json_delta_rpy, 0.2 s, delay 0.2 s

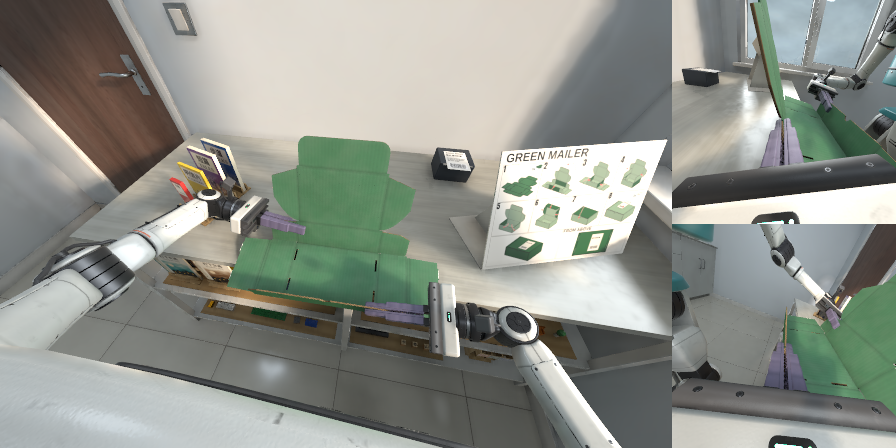R 340 -26 822, 3 97 -24, 97 3 23, 3. L 510 182 850, -2 -99 -17, -96 -3 28, 2. Base. Head 11 49. Camera 147 15 1315, 64 13 -75, 19 -98 0

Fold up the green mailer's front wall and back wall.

{"right": {"position": {"x": 6.8, "y": 0.8, "z": 1.6}, "rotation": {"roll": -0.3, "pitch": 8.0, "yaw": 0.0}, "grip": 0.00}, "left": {"position": {"x": -0.6, "y": -0.1, "z": -3.3}, "rotation": {"roll": 0.4, "pitch": -1.9, "yaw": 0.1}, "grip": 0.00}}
